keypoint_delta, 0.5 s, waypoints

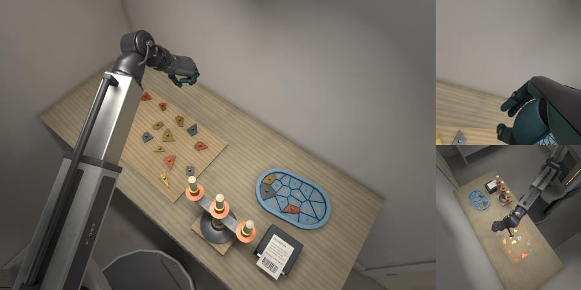R -108 651 608, 1 100 1, 91 -1 42, 20, tips 15 30 122, 24 65 123, 6 65 123, -8 31 78, -18 32 70. Base. Camera 971, 1 87 49, 100 -1 0

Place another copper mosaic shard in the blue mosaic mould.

R500500500496500497505500501t500500500i500500500m500501500r500500499l500500500 B487563500
